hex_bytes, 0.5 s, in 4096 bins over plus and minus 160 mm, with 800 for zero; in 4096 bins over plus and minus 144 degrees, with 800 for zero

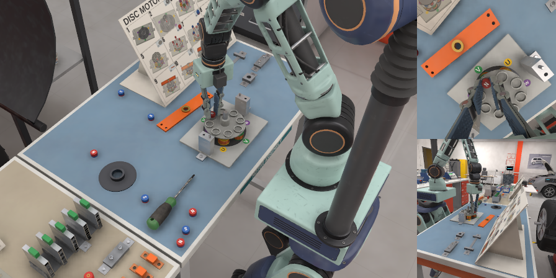R 21 971 984, 0 100 0, 90 0 44, 18. Base. Camera 1039, 1 75 67, 100 -1 0

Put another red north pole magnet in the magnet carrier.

7FA7FA789800800800C90800800800
